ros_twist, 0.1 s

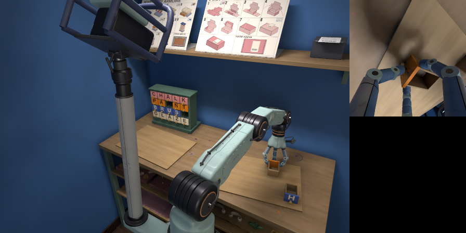R 623 -119 46, -23 -5 -97, -95 -21 24, 42, tips 0 -15 145, 32 16 147, -32 16 147. Base. Camera -460 -277 871, 71 52 -47, 56 -82 -6

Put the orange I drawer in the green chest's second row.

twist: {linear: {x: 0.000, y: 0.000, z: 0.000}, angular: {x: 0.00, y: 0.00, z: 0.00}}
gripper: {position: 0.020}
thumb: {thumb_x: 0.000, thumb_y: 0.011, thumb_z: -0.009}
index: {index_x: -0.020, index_y: -0.013, index_z: -0.010}
middle: {middle_x: 0.020, middle_y: -0.008, middle_z: -0.010}
cmd_vel: {linear: {x: 0.000, y: 0.000}, angular: {z: 0.00}}
